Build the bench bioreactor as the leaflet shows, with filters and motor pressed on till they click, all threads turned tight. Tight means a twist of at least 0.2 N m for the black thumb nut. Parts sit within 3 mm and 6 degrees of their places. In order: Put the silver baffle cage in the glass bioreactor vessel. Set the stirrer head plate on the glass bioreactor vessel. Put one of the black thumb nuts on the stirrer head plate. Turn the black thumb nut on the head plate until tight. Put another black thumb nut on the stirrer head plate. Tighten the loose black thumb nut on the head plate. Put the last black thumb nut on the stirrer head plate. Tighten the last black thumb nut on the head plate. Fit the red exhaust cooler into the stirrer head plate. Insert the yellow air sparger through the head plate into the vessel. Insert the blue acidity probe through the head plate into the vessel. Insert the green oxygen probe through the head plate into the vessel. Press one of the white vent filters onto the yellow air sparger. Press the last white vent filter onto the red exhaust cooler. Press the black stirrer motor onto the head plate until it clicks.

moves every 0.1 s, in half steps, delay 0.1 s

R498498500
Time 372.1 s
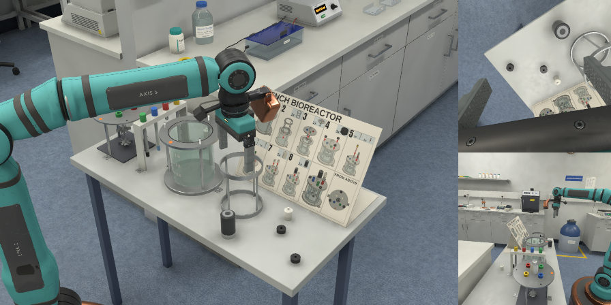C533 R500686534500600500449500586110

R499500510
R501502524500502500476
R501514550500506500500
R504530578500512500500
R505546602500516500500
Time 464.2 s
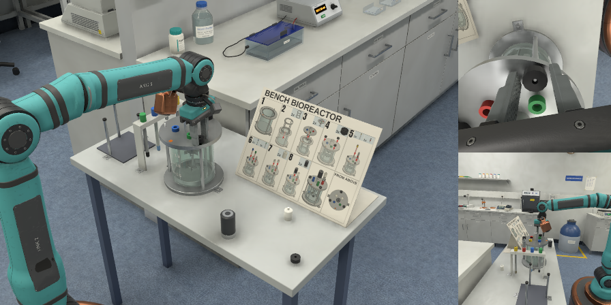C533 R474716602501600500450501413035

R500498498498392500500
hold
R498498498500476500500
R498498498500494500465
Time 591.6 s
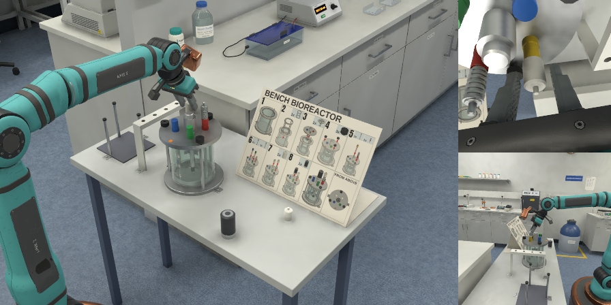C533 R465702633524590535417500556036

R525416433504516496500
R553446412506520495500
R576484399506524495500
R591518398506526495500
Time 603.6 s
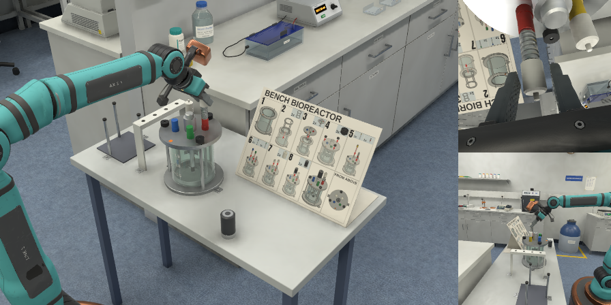C533 R478693623541578548424500565037

R491464435
R498492408
R508524386500502500500
R514548374500506500500
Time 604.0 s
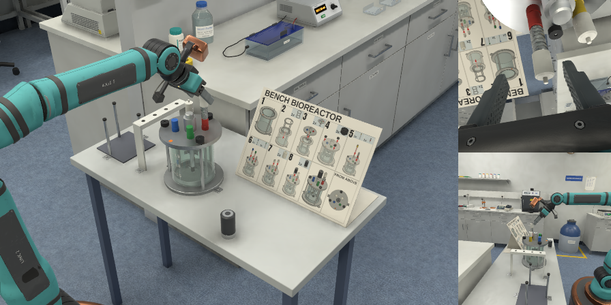C533 R476687615541578548424500565065

R520560369500516500500
R524566367498528502500
R524568365496538502500
R524570367494544505500
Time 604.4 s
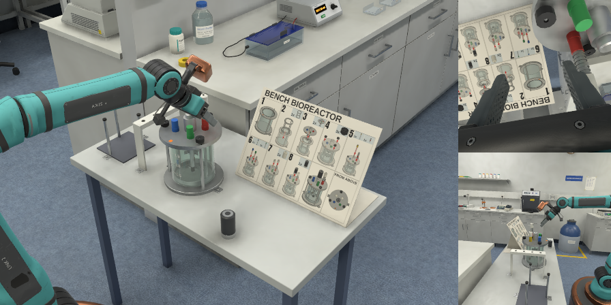C533 R479696595543578546428500569065

R524574369494548505500
R524580373494548505500
R523588379496544504500
R524596387496536502500
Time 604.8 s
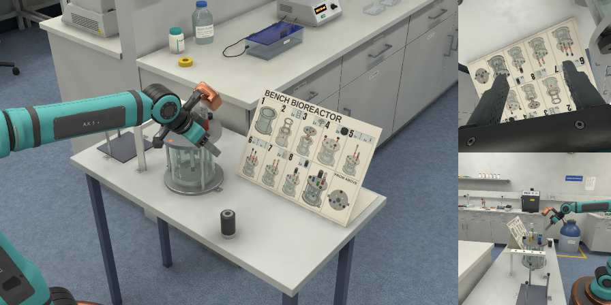C533 R484708575550580533446499584065

R523604397498526502500
R522612407
R520612421498508500500
R517604438
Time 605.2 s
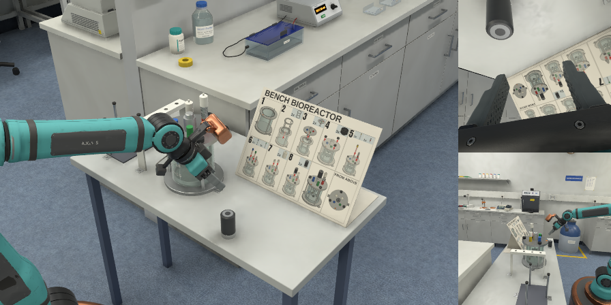C533 R488723558554581524461499592065

R513584456
R509562475
R507540489
hold
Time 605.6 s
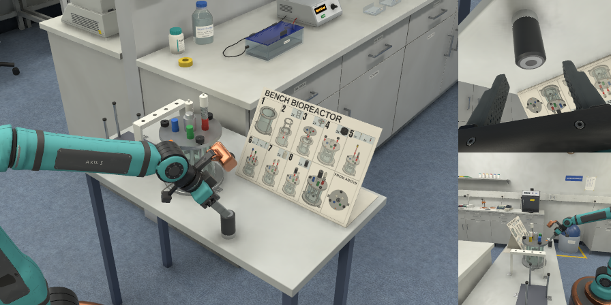C533 R490738550554581522462500592065

hold
hold
hold
R504510502
R510522503
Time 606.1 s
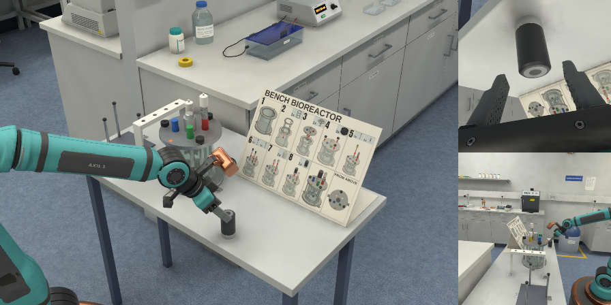C533 R491741550554581522462500593065

R517540506
R519550508
R521552508
R519548506
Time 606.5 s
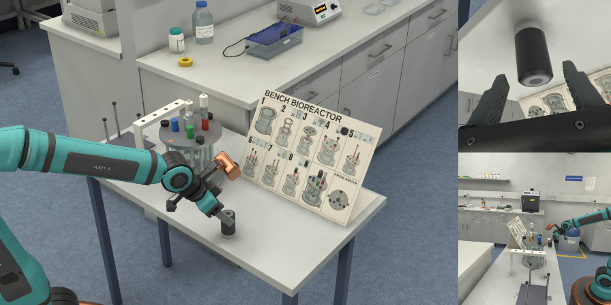C533 R493746551554581522462500593065

R515538504
R508528503
hold
hold
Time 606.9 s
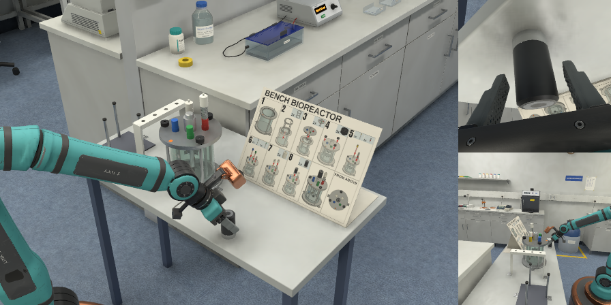C533 R496753552554581522462500593065

R500500500
R500498500500500500460
R500498500500500500460
R500498500500500500460
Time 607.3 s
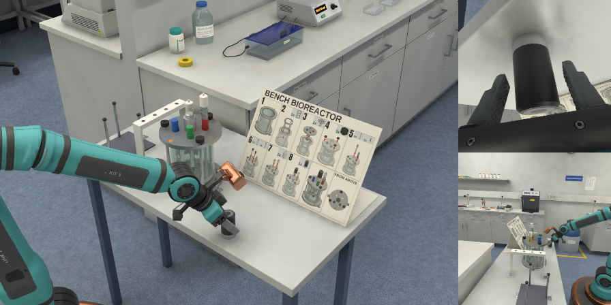C533 R496754552554581522462500593054

R498498498500500500490
R498498498500500500490
R498498500500500500490
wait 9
R498480504
R497458508500498500500
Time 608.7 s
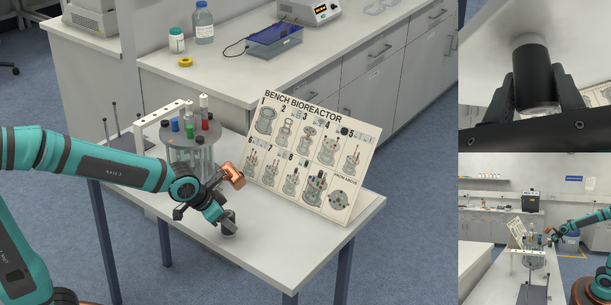C533 R496754552554581522462500593041

R492424519500496500500
R485396530500492500500
R477374549500490498500
R471366564502486500500
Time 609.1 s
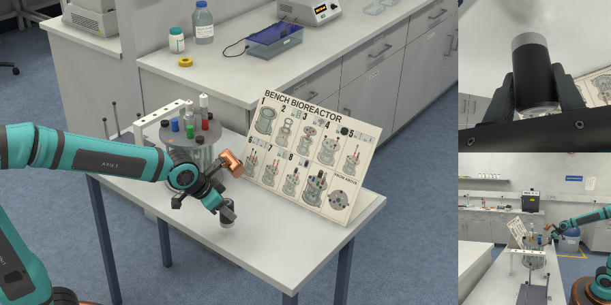C533 R495743555553582523460500592041

R466370578502484500500
R461374589502484500500
R458382599500482500500
R455388605500482500500
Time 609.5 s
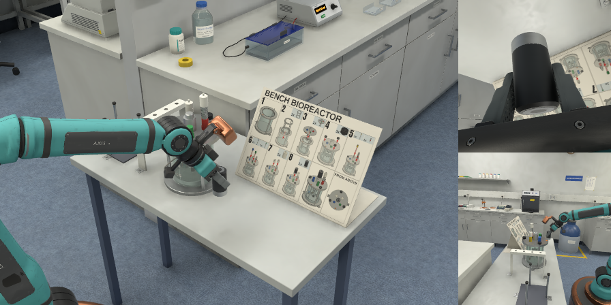C533 R490724567551581527453500588041

R454396612500482500500
R452400616502482500500
R451406620502482500500
R449410622502482500500
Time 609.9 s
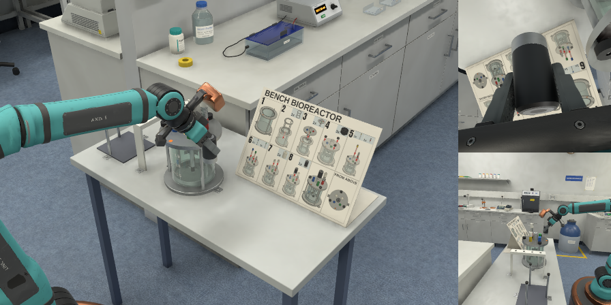C533 R483708585549581532445501583041

R447414624502482500500
R445418627502482500500
R446426629502484500500
R447434624502486500500
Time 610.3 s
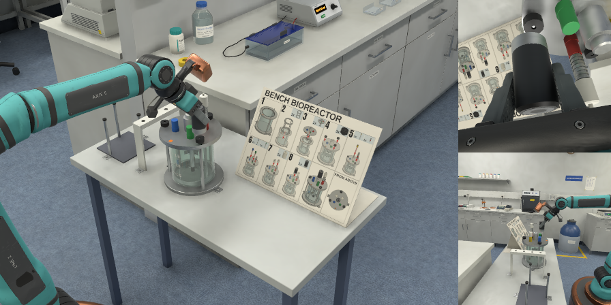C533 R475695604546581536437501578041

R454454610502488500500
R463476588
R476504557
R487522532
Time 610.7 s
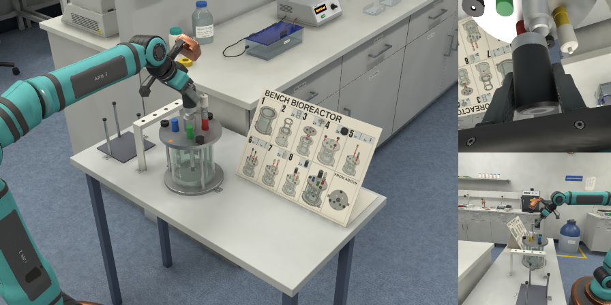C533 R468688621544581539433501574041

R493522511500498500500
hold
R498502498
hold
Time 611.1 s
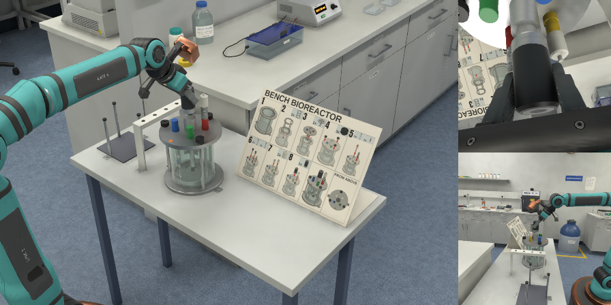C533 R467691624543581539432500573041

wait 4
R500496496
hold
hold
hold
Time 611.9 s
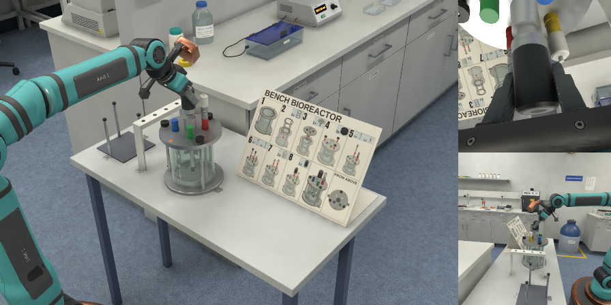C533 R467692623543581539432500573041

R498500496
R498510496
R498518496
R498516498
hold
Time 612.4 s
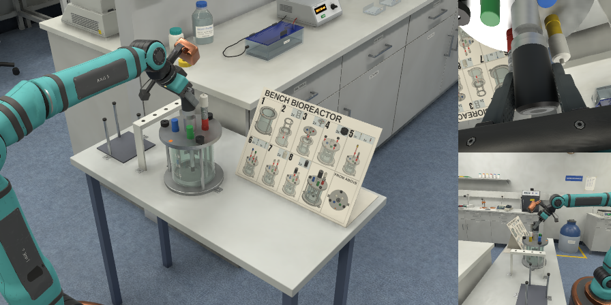C533 R467693623543581539432500573041

hold
hold
hold
R500502498
R500510498
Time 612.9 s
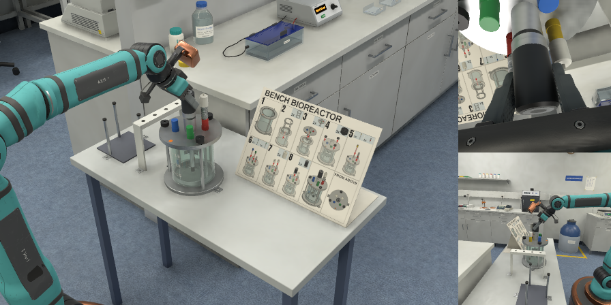C533 R467695623543581539432500573041

R500518500
R502524500
R502524502
R504530502
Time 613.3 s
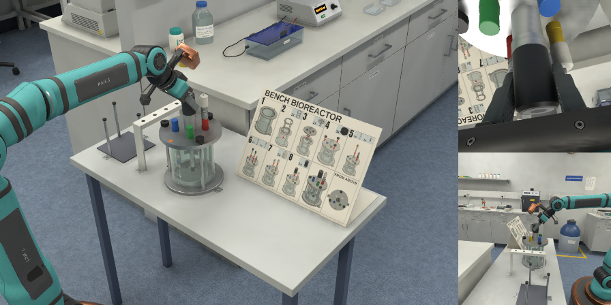C533 R467696623543581540432500573041

R504532504
R504528502
R502518500
R500506498
R498498496
R498492496
R498490496
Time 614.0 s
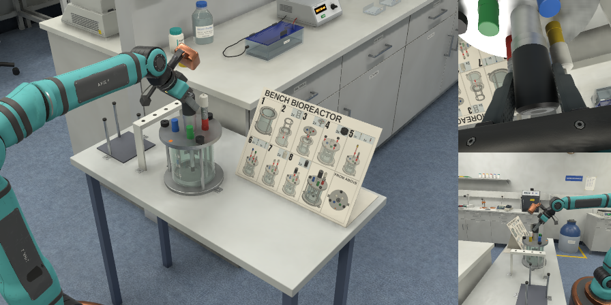C533 R467697623543580541432500573041

hold
hold
hold
R498496496500500500500
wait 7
R500498498500500500511
hold
hold
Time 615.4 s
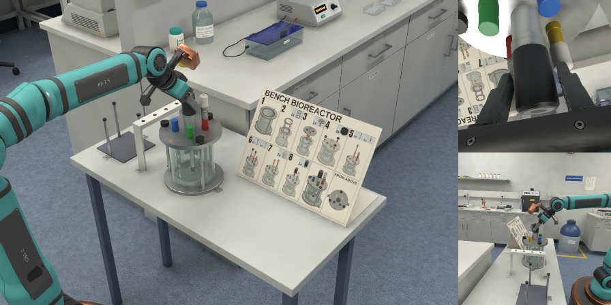C533 R467697623543581541432500573052

hold
R498494498
R493480493498500500500
R487462487
R478442478
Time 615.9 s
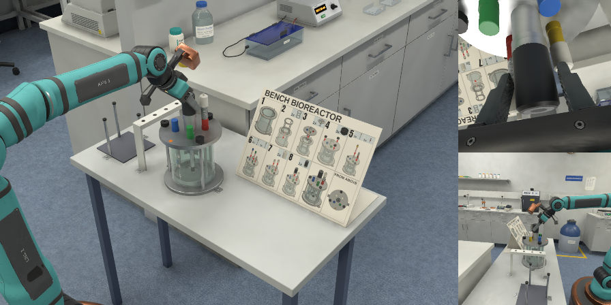C533 R467696623543581540432500573052

R467424469
R457408460
R451400453
R451400453
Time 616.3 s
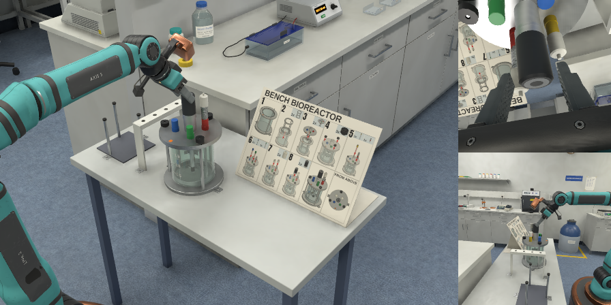C533 R463686619543581540432500573052

R453410457
R464430468
R473450477
R484470486
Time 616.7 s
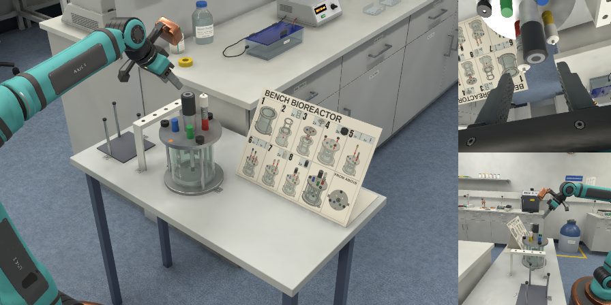C533 R456672613543581540432500573052

hold
hold
hold
hold
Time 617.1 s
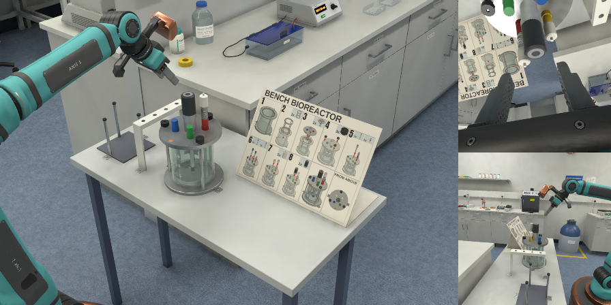C533 R454668611543581540432500573052

hold
hold
hold
hold
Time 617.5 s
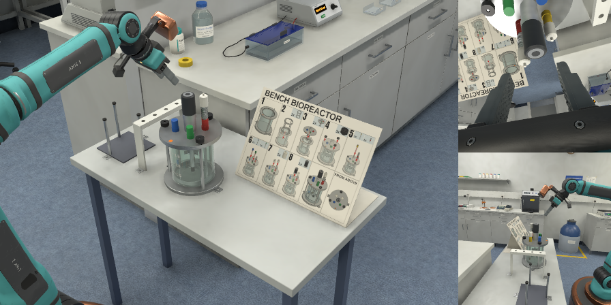C533 R454668611543581540432500573052

hold
hold
hold
hold
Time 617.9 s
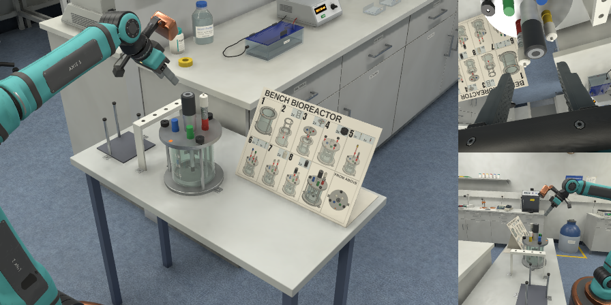C533 R454668611543581540432500573052

done
